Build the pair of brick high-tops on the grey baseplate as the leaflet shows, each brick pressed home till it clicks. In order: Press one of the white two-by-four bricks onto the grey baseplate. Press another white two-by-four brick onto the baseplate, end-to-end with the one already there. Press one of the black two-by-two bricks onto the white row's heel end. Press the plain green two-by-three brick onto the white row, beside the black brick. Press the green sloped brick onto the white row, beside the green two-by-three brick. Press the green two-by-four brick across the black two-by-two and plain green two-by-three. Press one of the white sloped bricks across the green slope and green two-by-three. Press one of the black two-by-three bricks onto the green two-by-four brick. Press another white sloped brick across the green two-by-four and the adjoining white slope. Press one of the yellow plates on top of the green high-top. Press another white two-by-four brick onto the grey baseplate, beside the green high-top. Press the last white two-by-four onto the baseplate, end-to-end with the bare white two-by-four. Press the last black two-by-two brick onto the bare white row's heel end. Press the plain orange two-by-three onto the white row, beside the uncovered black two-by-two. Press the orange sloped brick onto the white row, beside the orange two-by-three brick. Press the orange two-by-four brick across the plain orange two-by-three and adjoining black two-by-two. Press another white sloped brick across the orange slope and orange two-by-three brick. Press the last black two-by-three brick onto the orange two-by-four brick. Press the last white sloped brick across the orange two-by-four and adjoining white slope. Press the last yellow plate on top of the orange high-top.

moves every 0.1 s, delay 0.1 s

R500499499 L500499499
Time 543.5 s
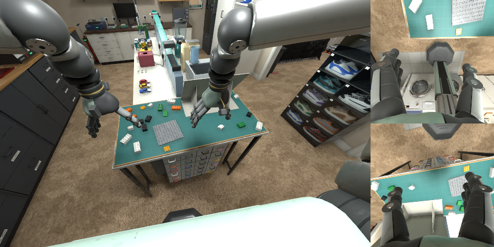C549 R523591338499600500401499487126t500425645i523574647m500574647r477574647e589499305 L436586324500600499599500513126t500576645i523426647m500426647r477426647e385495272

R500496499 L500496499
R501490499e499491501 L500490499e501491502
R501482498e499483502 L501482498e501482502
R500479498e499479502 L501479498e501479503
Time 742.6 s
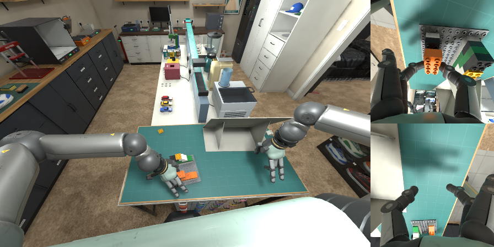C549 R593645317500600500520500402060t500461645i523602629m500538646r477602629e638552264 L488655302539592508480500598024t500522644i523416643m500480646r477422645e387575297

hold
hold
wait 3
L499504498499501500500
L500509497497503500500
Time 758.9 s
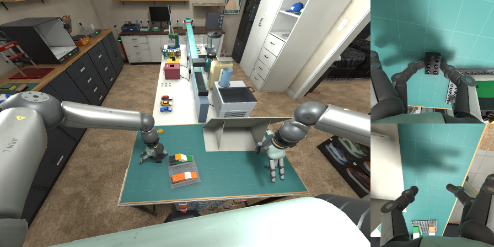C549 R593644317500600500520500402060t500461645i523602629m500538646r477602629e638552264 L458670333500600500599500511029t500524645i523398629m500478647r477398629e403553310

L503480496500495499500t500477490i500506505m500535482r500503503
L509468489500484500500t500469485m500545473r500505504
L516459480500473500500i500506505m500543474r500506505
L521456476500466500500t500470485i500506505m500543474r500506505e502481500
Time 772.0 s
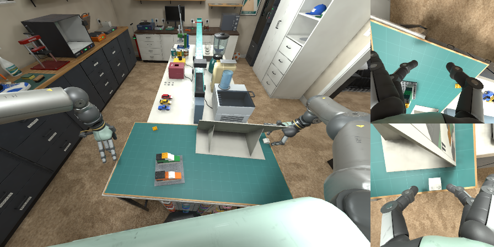C549 R635663359460591506513500599060t500461645i523602629m500538646r477602629e616567302 L401644342500600500481500598060t500539645i523397629m500461647r477400631e370537284

L499500499
hold
R499499497
L500500499
R499498497
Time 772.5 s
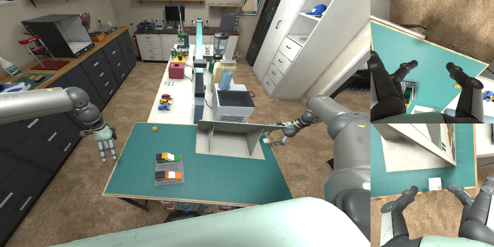C549 R635663359460591506513500599060t500461645i523602629m500538646r477602629e616567302 L401644342500600500481500598060t500539645i523397629m500461647r477400631e370537284

L500500499
hold
hold
R498503500t500502500m500498500
R497507503500499500500t500505500m500495500
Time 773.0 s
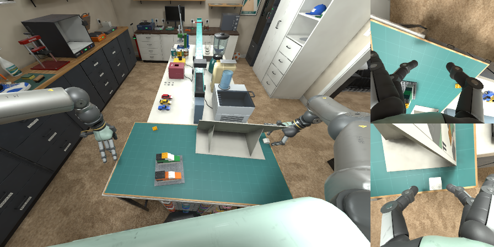C549 R635663359460591506513500599060t500461645i523602629m500538646r477602629e616567302 L401644342500600500481500598060t500539645i523397629m500461647r477400631e370537284

R497511503
R497512502500499500500t500505500m500495500
R498510500t500505500m500495500
R499506499t500505500m500495500
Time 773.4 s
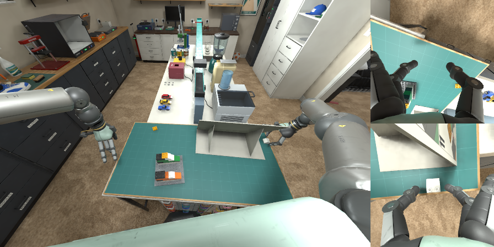C549 R634668360459591504512500599051t500464645i523602629m500533646r477602629e611572305 L401644342500600500481500598060t500539645i523397629m500461647r477400631e370537284

R500502498t500505500m500495500
R499500498t500505500m500495500
Rt500505500m500495500
Rt500505500m500495500
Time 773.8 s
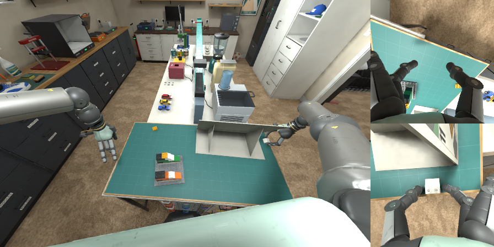C549 R635670361459591505512500599041t500469645i523602629m500528647r477602629e610574306 L401644342500600500481500598060t500539645i523397629m500461647r477400631e370537284

Rt500505500m500495500
Rt500505500m500495500
Rt500505500m500495500
R499497497t500500501m500499500
